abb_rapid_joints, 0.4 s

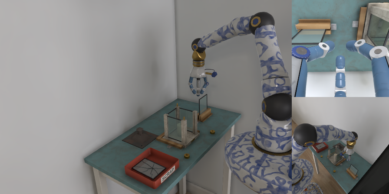R joints 55 32 45 96 -24 62 -63, 498 -174 198, 0 2 -100, 50 87 2, 24, tips 0 -20 147, 17 10 146, -17 10 147. Torso joints 538. Base. Camera -168 1001 773, 61 -69 -40, -77 -64 -7
MoveAbsJ [54.7,31.9,44.6,96.1,-23.7,62.1,-63.2], vmax, fine, tool0;
g_MoveTo 23.7;
Set_thumb [0.0,-19.9,146.8];
Set_index [17.3,9.8,146.3];
Set_middle [-17.0,9.9,146.6];
Set_torso [538.0];
Set_base [0.0,0.0,0.0];

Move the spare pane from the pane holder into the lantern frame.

MoveAbsJ [57.2,39.4,43.1,83.9,-27.5,67.5,-70.7], vmax, fine, tool0;
Set_thumb [0.0,-20.0,146.8];
Set_index [17.7,9.9,146.4];
Set_middle [-16.9,10.0,146.3];
Set_base [0.1,0.1,0.0];
